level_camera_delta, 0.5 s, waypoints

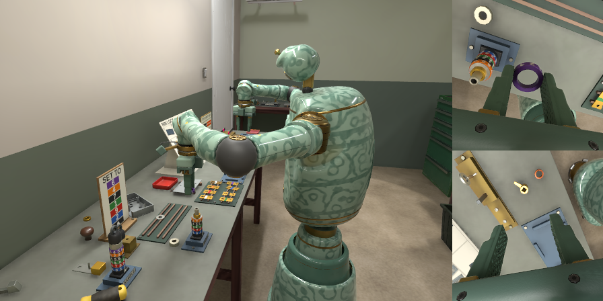R 96 359 1526, 0 100 0, 88 0 -48, 50. L -117 403 869, 0 100 1, 12 -1 99, 32. Base. Camera 558, 0 30 95, 100 0 0

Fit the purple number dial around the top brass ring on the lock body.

R500500500500500500500 L526472430500437499468 B500500500
